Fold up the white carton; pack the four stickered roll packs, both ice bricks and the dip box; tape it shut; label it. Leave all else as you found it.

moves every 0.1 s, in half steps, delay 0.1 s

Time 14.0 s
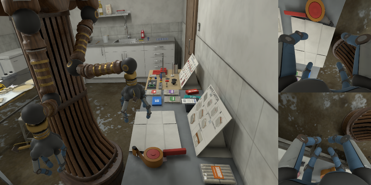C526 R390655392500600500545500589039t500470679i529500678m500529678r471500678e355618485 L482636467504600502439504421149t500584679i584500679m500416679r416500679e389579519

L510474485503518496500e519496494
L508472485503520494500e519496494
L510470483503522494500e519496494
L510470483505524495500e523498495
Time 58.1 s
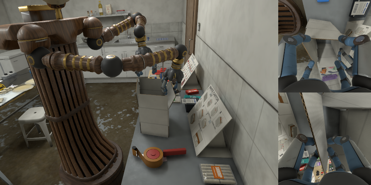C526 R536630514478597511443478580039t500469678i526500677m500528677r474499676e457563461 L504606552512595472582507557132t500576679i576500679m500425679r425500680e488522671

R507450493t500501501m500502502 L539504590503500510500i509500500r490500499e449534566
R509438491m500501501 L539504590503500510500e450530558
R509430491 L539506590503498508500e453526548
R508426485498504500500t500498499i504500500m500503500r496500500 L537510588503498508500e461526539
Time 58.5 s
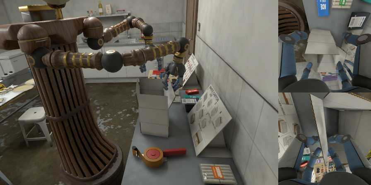C526 R539619512478597511443478580045t500467679i531500679m500532679r469500678e457558463 L513607572504596473581513557154t500587679i587500679m500414679r413500679e474528687

R494436457494522503500t500492499i509500500m500509500r491500500 L533532575503500508500e474532529
R473452428491544505500t500487500i514500500m500514500r486500500 L525558556503500506500e489546519
R449476411492554503500t500484500i517500500m500517500r483500500 L512582528503500506500e507550505
R431492408494556501500t500483500i518500500m500518500r482500500 L501586504503500504500e519546494
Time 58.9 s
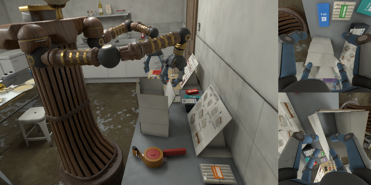C526 R536607501479597511464482591065t500457679i542500679m500542679r458500678e455550457 L520617588498596473580518557154t500587679i587500679m500413679r412500679e467537695

R425500410496558499500t500483500i518500500m500518500r482500500e433510378 L496554497
R425498413498558500500t500483500i518500500m500518500r482500500e426512387
R422498417500558500500t500483500i518500500m500518500r482500500e419520395 L496498501
R422500417502556500500t500485500i516500500m500516500r484500500e414518402
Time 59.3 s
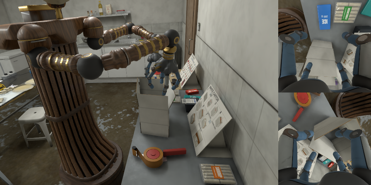C526 R521606482487598515507486599109t500435679i564500679m500564679r436500679e440552428 L520627588496597474580518557154t500587679i587500679m500413679r412500679e469543695

R425500413504556501500r489500500e411516412
R429506414506558501500e405522421 L498498498500500500500e507502495
R437530425506558503500 Le506502497
R447558441506556503500
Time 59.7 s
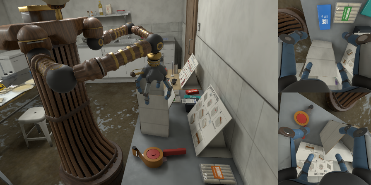C526 R506608463496598521549484586134t500423679i576500679m500577679r423500679e418556406 L520627588497597474580518557154t500587679i587500679m500413679r412500679e468543695

R468586468508556503500
R487594488508552503500
R496562497506532503500
hold
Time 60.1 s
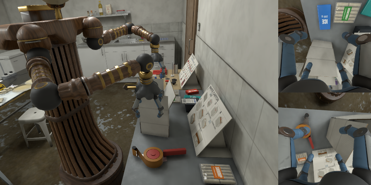C526 R501626457503596526579481559134t500423679i577500679m500577679r423500679e403569398 L520627588497597474580518557154t500587679i587500679m500413679r412500679e468543695

R496498501
hold
hold
hold
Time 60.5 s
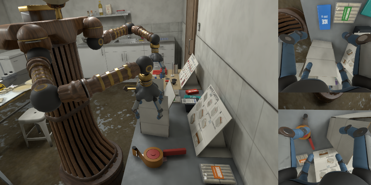C526 R501626458504596526580481557134t500423679i577500679m500577679r423500679e402571398 L520627588497597474580518557154t500587679i587500679m500413679r412500679e469543695

R499500496
hold
hold
hold
R496502516500510500500e502496500 L491500475500510500500
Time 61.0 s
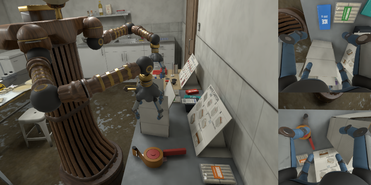C526 R501627457504596526580481557134t500423679i577500679m500577679r423500679e402571398 L520627588497597474580518557154t500587679i587500679m500413679r412500679e469543695

R496504534500522500500 L487502448500520500500
R497506538500524500500 L486504438500524500500
R499504538500522500500 L483504441500522500500e550506458
R503500539500514500500 L482502449500514500500
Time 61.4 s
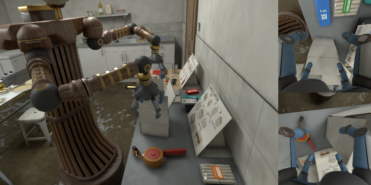C526 R501628463507596526586481547134t500423679i577500679m500577679r423500679e403571398 L518628579493597475586518547154t500587679i587500679m500413679r412500679e476545689

R507498539 L481498457
R508496531 L484496470
R507496523 L489496478
R507498525500496498500i501500500e522496513 L488498472500496500500
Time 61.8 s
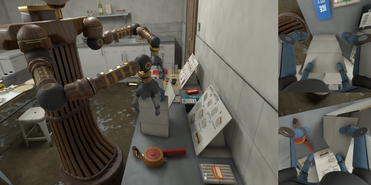C526 R503628471508597525589482541134t500423679i576500679m500577679r423500679e407571400 L515628570492597476589518541154t500587679i587500679m500413679r413500679e483545683

R510502530500494498500e526496516 L482500465500492500500m499499499
R512506534500488500500i503500500 L481504463498488500500
R511510536500484500500i505501500m503502500 L483510463498484500500m496497499e521500477
R509514536500482500500i506502500m505503500 L484516466500482500500m495496500r495499500
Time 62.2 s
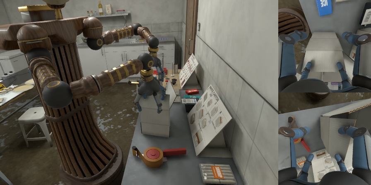C526 R505628477507597525587482545133t500423679i574499679m497575679r423500679e412571404 L512629563493597475587518546152t500587679i587500679m503415679r416501679e486545680

R506518533502482498500m505504500 L484520466500482500500m495496500r495498500
R504524531502482498500i506503500 L488524468500482500500m495496500r495499500
R503528527500482500500m503504500 L491528473502482498500m496496500
R501530522498482500500 L493534475502482498500r496500500
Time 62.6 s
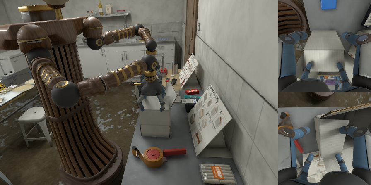C526 R507632484504596527580481556134t500423679i577500679m501577679r423500679e418573408 L510633557496596473580519557155t500587679i587500679m500413679r413499679e490546675

R499534520498482500500m501503500 L495536479502482500500r499500500
R496534516500484500500i500500501e512514514 L498536484502484498500r501500500e519516478
R494534511500488500500i498499500e509512511 L497538490502488498500m500502501r503502500e515516480
R497536506i497499500m499499500e505516509 L497540494m500504501e514522486
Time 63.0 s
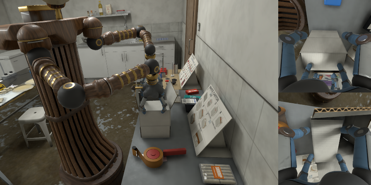C526 R508639489501596527572481566137t500423679i580501679m502579679r423500679e421576411 L509640552499596473572519566160t500587679i587500679m498408678r410499679e493550672

R497538504i497498500m498498500 L498542500502500498500m500504501r503502501
R498538498498504500500i496498500 L497542504m501504501r504501501
R499538494498506500500i497499500r503502500 L497540508504504501500m501504500r504500501
R498536488t500504500i493500500m499493500r508501500 L498536514508504501500m502503500
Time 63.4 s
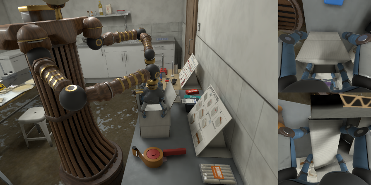C526 R508647489500596526572482567136t500423679i579500679m501579679r421499678e421580412 L509648551501596472572519567157t500587679i587500679m498411679r410500679e494555671

R496532483t500508500i488501500m499488500r512500500 L498532518510502501500m502503500r505500501
R499538478t500499500i499501500m498499500r499500500 L497530520510500499500
R500546472i501499500e481522491 L499530524510500499500m503502500r506500500
R500554466501498490500 L503526527512500502500
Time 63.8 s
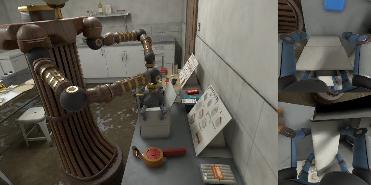C526 R507651487497597525574486566131t500427679i576502679m502578678r429500679e422582413 L509655555500597476573516567155t500587679i587500679m498413679r411500679e494557670

R501558464m497496501 L502522531512500502500r506501500e503492496
R497546463m496494501 L502516534508500499500m503502500r505502501e495486505
R493514463 L497508536506498499500r504503501e490488517
R491504473m497496500 L495506536e490496515
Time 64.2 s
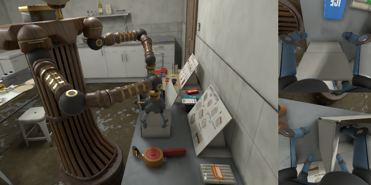C526 R508661480498597525573485567137t500423679i578501679m501579679r424500678e418585412 L510660561500598482573512567156t500587679i587500679m500412678r413498678e494556671

R494500481m498496500 L496506530r504504501e493500509
R498500486 Lr504505501e497504504
R500500488498502498500i497498500 L501506510502500500500m503504501
R492500487500506498500i496497501m497496500 L507506505502504500500r506507501
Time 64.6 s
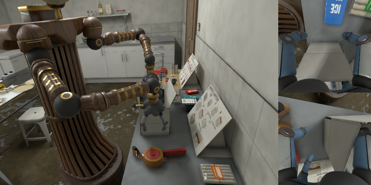C526 R507661477500597525572483567136t500423679i580502678m501578679r423500678e415586410 L510660566500599483573512568157t500587679i587500679m498411678r412497679e491556674

R484500486502512500500m496496500 L514504502502508500500m504505502
R480500485502514500500i495497501 L518504500502510500500m505506502r506507501
R478500487502514498500i495497501m496495500 L518504500502512500500r506507501
R478500487502514498500i495496500m496494500 L518504500502512500500m505507501r506507501
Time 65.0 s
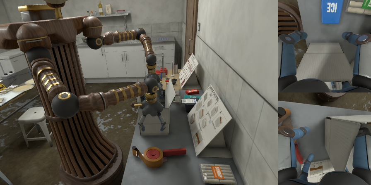C526 R504661476501597523576484563136t500423679i579501679m501579679r423500678e413586408 L512660565499599484577511563157t500587679i587500679m498410679r412498679e493555672

R481498491502512498500 L517504496500510500500r506507501
R491492511i495496500m496494500 L507498477498506500500m506507501
R502482534504502499500m496495500 L496486455496500501500m505507501e522504469
R506466547504502499500e525492511 L489472446492498501500e520500472
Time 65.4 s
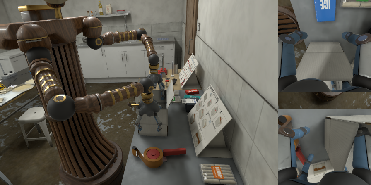C526 R501661477504597523580483557133t500423679i576499679m498576679r423500678e410587406 L515660561498598483581512557153t500587679i587500679m502414679r415503679e495556670

R506450545504502499500i498500500m499498500e529480512 L488458450488500500500m501501500r501501500
R503438537i500501500m500499500e525474509 L491446464490500501500m499500500r500500499
R499434524i502502500m501500500e518474504 L493438477492500501500m499499500r499499500
R497426508i503502500m501501500e510466497 L495428491m497497500r497496500
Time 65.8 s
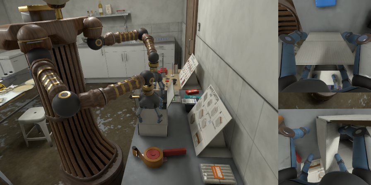C526 R503651486504597525581482556132t500422679i574498679m497574679r423500678e415583408 L514652551497597476581517557151t500587679i587500679m504417680r417505679e497554666

R497422496t500503500i497501500m502497500r503500500e507464495 L497422504t500496500i498500500m497501499r502496500
R497418490t500508500i490501500m502491500r509500500e507460495 L499418508t500490500i492500500m498507499r509497499
R497418492t500512500i488500500m502488500r512500500e507456495 L499418506t500487500i489500500m499510500r510499500
R497418496t500512500i495500500m501495500r511500500 L497418504t500490500i489500500m500512500r511499500
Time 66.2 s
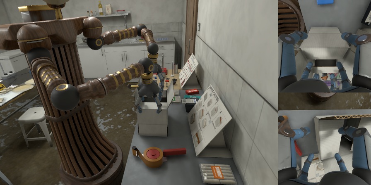C526 R503634487505597526581481556125t500426679i572500679m499571679r427500678e416574407 L514634551497597474581518556145t500583679i585500679m500419679r419501679e495545669

R496418497t500505500i495500500m500496500r505500500 L498418502i489500500m500505500r505500500e494460499
R497418496i498500500r501500500 L498418502t500497500i495500500m500505500r505500500e492456501
R497422496t500505499i489500498m500489498r508500499 L498422502t500502500i500500499m500501500r501500500e492464501
R496454497t500502500i498500500m500499500r502500500 L498452502t500496500i487500499m500514499r514500499e499486496
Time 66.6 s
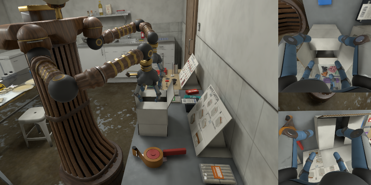C526 R503616486505597526581481556108t500436679i564500679m500564679r436500678e417564406 L514616552497597474581518556125t500573679i572500679m500428679r428500679e492534671

R498484498t500506499i493500499m500493499r508500499 Lt500498500i498500500m500501500r501500500e503496496
R498500498t500499501i503500501m500504501r498500501 Lt500493499i492500500m500507499r507500499
Lt500499499i504500500m500495500r495500500
hold
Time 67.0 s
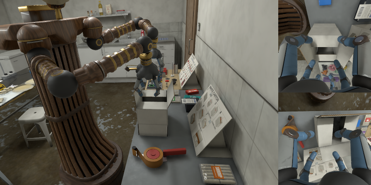C526 R503610486504597526581481556098t500440678i558500678m500558678r442500678e417561406 L514610552496597474581518556116t500570679i566500679m500434679r434500679e491531671

Rt500499500 Lt500502500
hold
L496498499
L496498499
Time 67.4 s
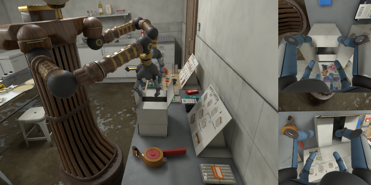C526 R503610486504597526581481556105t500438679i562500679m500562679r438500679e417561406 L514610552496597474581518556119t500570678i569500678m500431679r431500679e491531671

hold
hold
R462496529495500493500 L530496474505500505500t500495500i495500500m500505500r505500500
R426492557487500488500e487486490 L565496448511502509500e562506409
R415492563486502486500e493476493 L577498437513502512500t500495500i495500500m500505500r505500500e566504394
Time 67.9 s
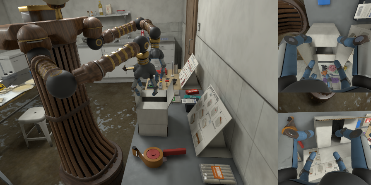C526 R497609490508597523580481556105t500438679i562500679m500562679r438500679e417561405 L519610548494597477580519556115t500567678i567500678m500433679r433500679e493532668

R417494566486502486500e502474500 L575498437513500512500t500500501i499500500m500501500r501500500e558506393
R416494568486500486500e513472508 L575496439513500512500t500493500i489500499m500511499r511500499e553508388
R416492568488500486500e522470517 L574496441513502510500t500498500i498500500m500502500r502500500e548510381
R417492566487500488500e533468525 L575496439513502508500t500494499i492500499m500508499r508500499e540512378
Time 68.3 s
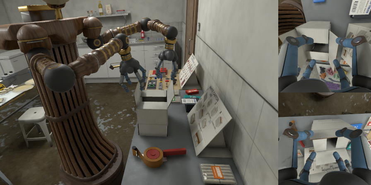C526 R480608504520597511579478558105t500438679i562500679m500562679r438500679e417554405 L536610536483598486579522557102t500562679i560500678m500440678r440500678e506533645

R419496564485500488500e544468536 L575496439511500508500t500501500i503500500m500497500r497500500e534516375
R438516560487500488500e552480547 L572498443511500508500e527518374
R458538557489500491500e557496554 L568500446511500508500i504500501r496500501e519518369
R484560548491500493500e555514554 L553518446511500508500e513526367
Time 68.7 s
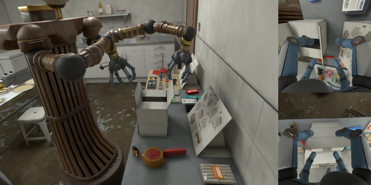C526 R465610518530596501577476559105t500438679i562500679m500562679r438500679e426547413 L553609523474597495578524558103t500562679i561500678m500439678r439500678e514536619

R507578537491500493500 L536544444513502508500
R511560522495500495500 L508568451511502508500
R505524507 L483580461509500505500
R508502499 L466558479506500501500e498532471
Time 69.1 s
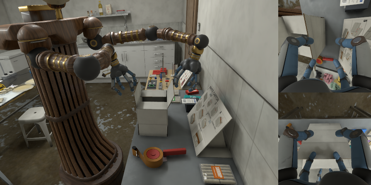C526 R467624524534594495576476560105t500438679i562500679m500562679r438500679e437551425 L559621512466594503576526560104t500562679i562500679m500438678r438500679e516544593

R523496495 L460518497
R533496494 L457490508
R537500495 L452484510m500499501
R543506494e495504493 L446488509e502490529
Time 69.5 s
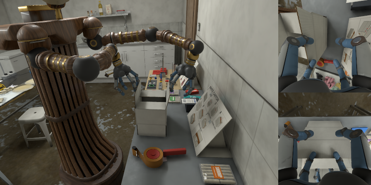C526 R473623523534594495576476560104t500438679i562500679m501561679r439499679e437552424 L550625512467594505576524560104t500562679i562500679m500439678r438500679e516547594

R548514490e499506494 L438496508e500490532
R544522490r498502500e498512498 L436510508e500500530
R541528493m498502500 L438520508i502498500m502497500
R537534493 L445528507i503498500
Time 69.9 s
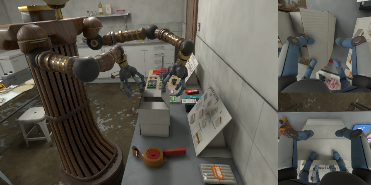C526 R483627522534594495576476560103t500438679i562500679m501561679r440499678e437553424 L538626514467594505576523560102t500562679i560502678m498440679r438500679e516544603

R531540494m497503501r496503501 L451538506
R523542495m498503501r496502501 L461544505i505497501m503495501
R515540496 L471544504m503495501e502524498
R508536497r497500501 L482540502m503495501e501518496
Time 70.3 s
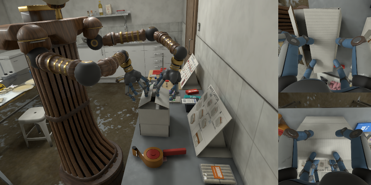C526 R489635521534594495576475560105t500438679i562500679m499563679r438501679e437558425 L529634515467594505576524560104t500562679i561500678m500439679r438500679e516548608

R502530498 L488538502
R500524498 L490540503m499501500r497501502
R502516498e498504498 L494536503t500499500i500502500r496504503
R502510498m500502500 L499498504500500500500t500495500i493503500m498505499r499505504
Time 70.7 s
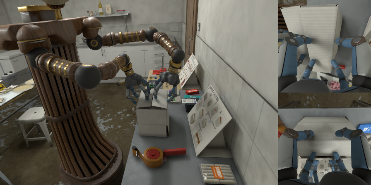C526 R490640521535594495576475560105t500438679i562500679m499563679r438500679e437562425 L527637514468595502576525560107t500562679i567497679m501435679r447494674e516550610

L505452505492500497500i488503500m499506499e497478526
Rm501500500 L504444503492500497500t500495500i495502500
Rr499498501 L498468500t500497500i495500500m500505500
Rm502499500r500497500 L496492499t500499500i499499500m500501500
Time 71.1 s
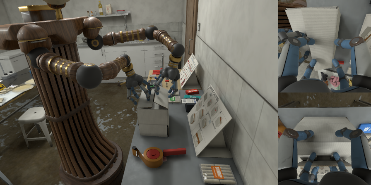C526 R491641521534594495576475560107t500438679i562500679m498565679r435502679e438561425 L528629515470595497577526559096t500557679i558501679m500441678r444499679e516546615

Rm502498500r501497500 Lt500494499i491499499m500508499r509501498
Rr502496500 Lt500488497i483499496m500516496r518501495
Rm502497500 Lt500486496i480499495m500520495r520500495
Rr502496500 L497484508493498495500t500505501i506500502m500496502r492500502
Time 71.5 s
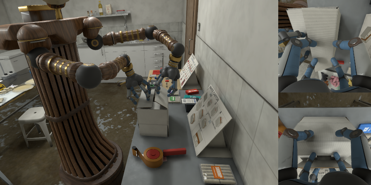C526 R491641521535594495576475561107t500438679i562500679m500564679r435502679e437561425 L528629515469595497576526559074t500547677i545500676m500453676r457500676e516546615

L494452528481496489500i516500505
Rm501497500r502496500 L487444551474494486500i520500505e475466616
R494502501m500497500r502496500 L474470573469494488500i514499502e461476640
Rm500497500 L469494585469496488500m500498500e452510647
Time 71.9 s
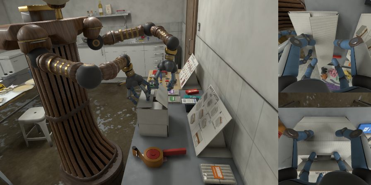C526 R491641521535594495576475561105t500438679i562500679m501563679r436500679e438561425 L527621523478596483577528557088t500554678i556500680m500446679r446500679e512541630

Rr503497500 L468504587469496488500i500500499e440532649
Rr503498500 L466508586471496488500i495500499e429546644
L465520582471496488500i494500499e418554636
Rr503499500 L462536576473496490500
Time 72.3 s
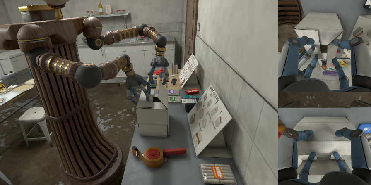C526 R491641521535594495576475561104t500438679i562500679m501562679r437499679e437561425 L520622541488591461579533553090t500555679i558500679m500445679r445500679e498545664

Rr503499500 L463560548481496493500
Rt500502500i499500500m499497500r503500500 L470578512e477564523
R483476488501500506500t500507500i493500500m500493500r507501500 L479578491i499500500e505544491
R467440474503498510500t500512500i488500500m500488500r512501500 L486564486r502500500e512532483
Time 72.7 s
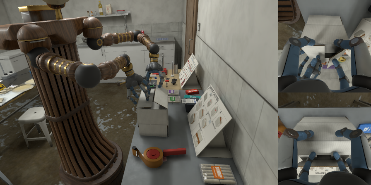C526 R490640521534594495576476561103t500439679i561500679m500561679r438499679e437561425 L514636549493586449579536550090t500555679i556500679m500445679r443500679e484559682

R468426455502496514500t500513500i488500500m500487500r512500500 L489540491r503501500e509520489
R480430437500496516500t500513500i487500500m500487500r512500500 L490518497
R504456422500496516500t500513500i487500500m500487500r512500500
R528486411502496514500t500512500i487500500m500487500r513500500
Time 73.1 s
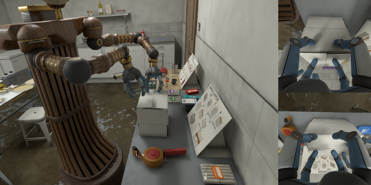C526 R486625509525597497576483563071t500455679i547500679m500546679r452500679e430553417 L512643548493586449579536550090t500555679i555500679m498445678r444500679e485564681

R541502404502496514500t500506500i494500500m500494500r511500500e460504465 L498506498m503500501r504500501
R545506405500496514500t500504500i494500500m500495500r506500500e471500476 Le509494491
R544506407500496514500t500503499i496500499m500496499r503500499e478504483 Lm503500501
R542508409500496512500t500501500i498500500m500498500r502500500e482506486 Lm503500501r503500500
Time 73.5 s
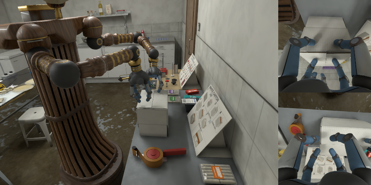C526 R495626489514599499575491565052t500465679i537500679m500536679r464500679e421552408 L512643548493586449579536550090t500555679i555500679m499445679r445500679e485563681

R542506409500496512500i499500500m500499500e491504493 Le511494489
R542506409500496512500e498508498
R544510409501496510500e504508501
R544516409501496508500e507506505 Lm504500500
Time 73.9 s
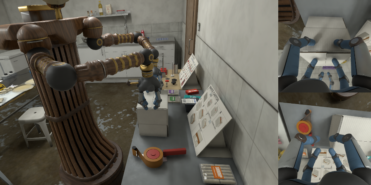C526 R505628468503600500574497568050t500465679i535500679m500535679r465500679e418554406 L513643548493586449579536550090t500555679i555500679m499445679r445500679e485563681

R543530417499496504500
R544546427 Lr503500499
R542566441498496498500 Lm504500501
R538578455498496498500e523544521
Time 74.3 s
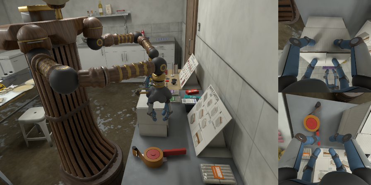C526 R515637451499600502572499570050t500465679i535500679m500535679r465500679e420558407 L513643548493586449579536550090t500555679i555500679m499445679r445500679e485563681

R535586464498496498500e527544526
R534590470498496498500e528548530
R534590472496496497500e528552534
R534588474499496496500e530552536
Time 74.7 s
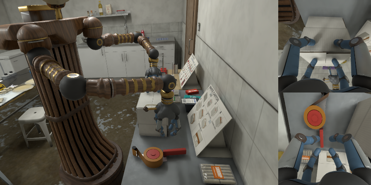C526 R524656442498600502569500572050t500465679i535500679m500535679r465500679e424567412 L513643548493586449579536550090t500555679i555500679m500445679r445499679e485563681

R523562481499498496500e521534527 Lr502501500
R507526493
R498502500
hold
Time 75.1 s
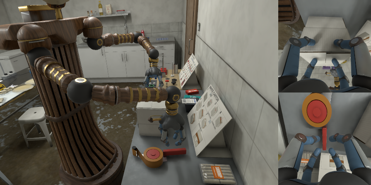C526 R528667439500600501568500573050t500465679i535500679m500535679r465500679e428574417 L513643548493586449579536550090t500555679i555500679m500445679r445499679e485563681

Lr502502500
hold
R500498500
R502498502
Lm504499500
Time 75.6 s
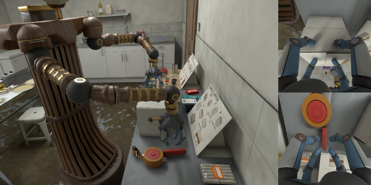C526 R528667439500600501568499573050t500465679i535500679m500535679r465500679e428574417 L512643548493586449579536550090t500555679i555500679m500445679r445499679e485563681

Lr502502501
hold
hold
hold
